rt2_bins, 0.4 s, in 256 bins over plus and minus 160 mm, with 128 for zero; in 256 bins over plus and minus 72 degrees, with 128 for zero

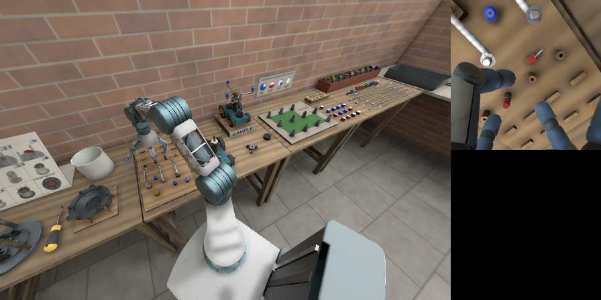R 633 -118 941, 3 6 -100, 92 -39 0, 42, tips 0 -31 157, 126 0 136, 0 30 158, -63 0 158. Base. Head -54 46. Camera -13 98 1559, 40 -56 -72, -81 -59 0

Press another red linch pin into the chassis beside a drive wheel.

0 130 148 111 124 130 129 188 128 128 128 128 128 128 128 128 128 107 128 122 128 128 128 128 128
